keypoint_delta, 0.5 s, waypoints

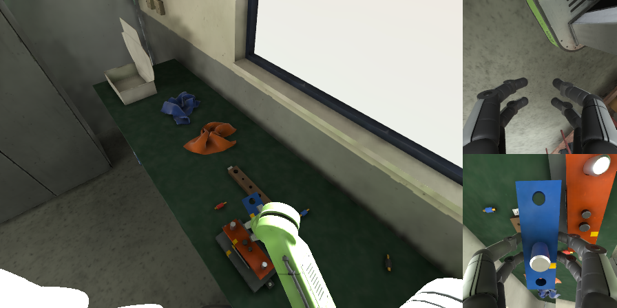R 102 658 269, 3 92 40, -88 21 -42, 49, tips 19 -32 146, 18 33 146, -18 33 146, -18 -32 146. L -365 1073 -131, 1 95 -31, 78 -20 -60, 39, tips 18 28 147, 18 -28 146, -18 -28 146, -18 28 147. Base. Head 0 50. Camera 1647, 0 77 64, 100 0 0

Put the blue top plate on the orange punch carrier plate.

R491480524475534408512505399t500528490i500458483m500459483r500540483 L500500500504499497497501502t500500500i500500500m500500500r500500500
